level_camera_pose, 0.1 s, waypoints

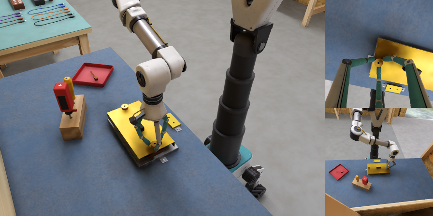R -30 739 642, 0 100 1, -28 -1 96, 27, tips 0 -20 199, 17 10 199, -17 10 199. Base. Camera 808, 0 67 75, 100 0 0
R493685410500600501472499596027t500500500i500500500m500500500 B500500500

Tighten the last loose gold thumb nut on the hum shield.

R492685410500600501479499598021t500504500i497498500m504498500
